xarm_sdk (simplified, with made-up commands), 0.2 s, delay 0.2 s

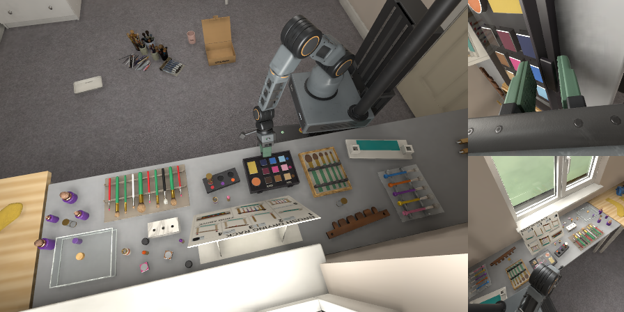R 361 253 822, -3 62 -79, 5 -78 -62, 28. Base. Camera 578 717 1804, -6 -43 -90, -99 14 1
arm.set_servo_cartesian([361.4, 252.8, 822.1, -141.8, -0.8, 3.3])
arm.set_gripper_position(253)
base.move(0.0, 0.0, 0.0)

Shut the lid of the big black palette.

arm.set_servo_cartesian([361.8, 253.7, 799.2, -141.6, -0.6, 3.9])
base.move(-0.1, 0.0, 0.0)
